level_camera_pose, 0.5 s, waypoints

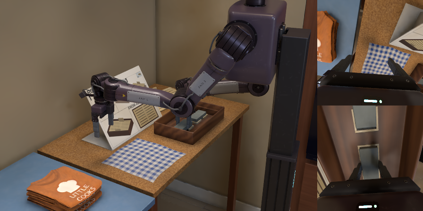R 118 964 1919, 0 100 1, 84 0 -54, 48. L -230 830 1622, 0 100 0, 38 0 93, 110. Base. Camera 1002, 0 41 91, 100 0 0
R530741730500600501584500446048 L442708656500600500538500593110 B500500500

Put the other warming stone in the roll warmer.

R530743730500600500585500447038
